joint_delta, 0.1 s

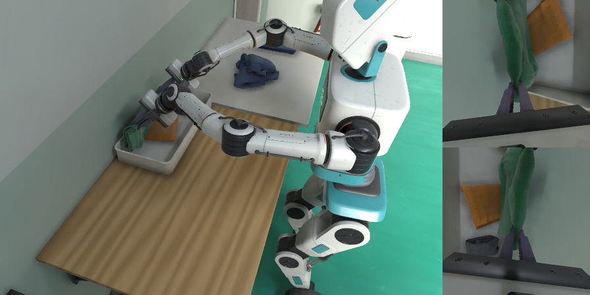R joints 95 15 -108 60 -117 52 -25, 762 -125 944, 70 -5 -72, 71 -5 70, 13. L joints 90 11 -100 53 -118 50 143, 775 84 942, 70 -4 -71, -71 4 -70, 13. Torso joints 339. Base. Camera 242 941 1788, 17 -69 -70, -96 -26 3

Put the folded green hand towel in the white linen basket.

R500511502525513514502495 L499509502520515522496496 B500500500
